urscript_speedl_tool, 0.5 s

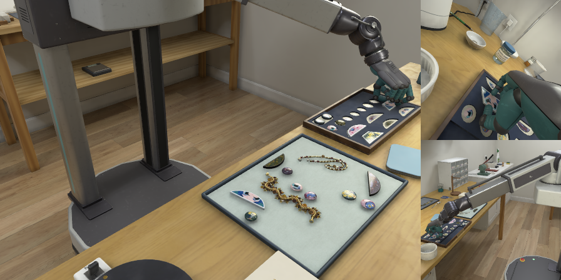R 528 471 945, 2 100 -2, 69 -3 -72, 7, tips 18 28 104, 18 67 106, 7 32 70, -8 28 65, -17 31 57. Base. Camera 1234, 0 53 85, 100 0 0

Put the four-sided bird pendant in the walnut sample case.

speedl(in_tool([0.000, 0.000, 0.000, 0.00, 0.00, 0.00]), a=5)
rq_move(223)
set_thumb([0.000, -0.007, 0.001])
set_index([0.000, 0.006, 0.000])
set_middle([0.000, 0.004, 0.016])
set_ring([-0.001, 0.002, 0.013])
set_little([-0.001, -0.002, 0.011])
set_base([0.000, 0.000, 0.000])
